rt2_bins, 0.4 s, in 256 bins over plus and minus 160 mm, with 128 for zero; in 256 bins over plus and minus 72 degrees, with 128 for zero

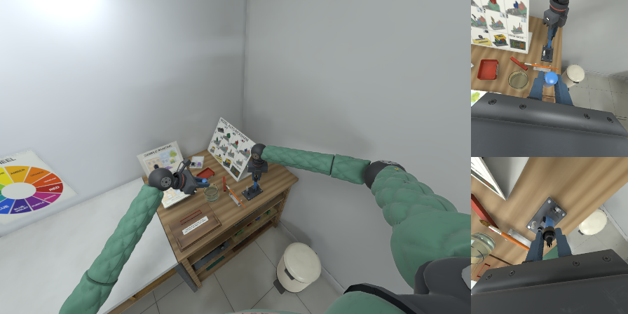R 779 -271 131, -1 0 -100, -20 -98 0, 24. L 663 19 301, 28 -73 -62, -93 -36 0, 21. Base. Camera 145 -18 930, 72 -14 -68, -20 -98 0

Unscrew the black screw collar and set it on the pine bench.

0 128 128 129 128 128 139 218 128 128 128 128 128 128 227 128 128 128
